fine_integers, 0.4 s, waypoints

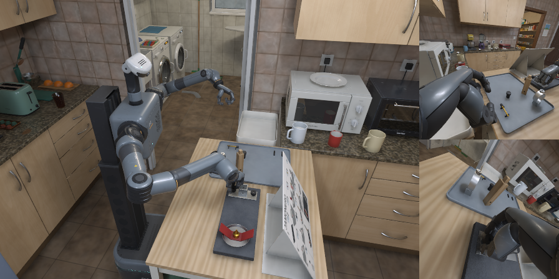R 540 -195 57, -1 0 -100, 40 92 0, 25, tips 18 26 123, 25 67 124, 6 68 124, -13 40 66. L 463 324 222, -1 -66 -75, -98 17 -13, 12, tips 17 -26 108, 26 -66 109, 6 -44 74, -13 -40 66. Base. Camera 551 -1178 1005, -10 82 -56, 99 12 0
53964,-19469,5668,-6384,-30698,56,2520,1773,2565,12306,2530,6655,12432,560,6816,12417,-1312,4030,6620,46337,32413,22219,16158,-20177,7459,1247,1745,-2612,10813,2571,-6612,10885,560,-4407,7445,-1313,-4040,6630,0,0,0

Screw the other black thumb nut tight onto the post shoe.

53999,-19630,5626,-3404,-31178,60,2866,1667,2414,12304,2530,6955,12432,560,6918,12418,-1314,4031,6636,46359,32400,22205,16162,-20177,7455,1235,1738,-2622,10813,2534,-6622,10880,560,-4408,7456,-1330,-4000,6576,0,0,-5
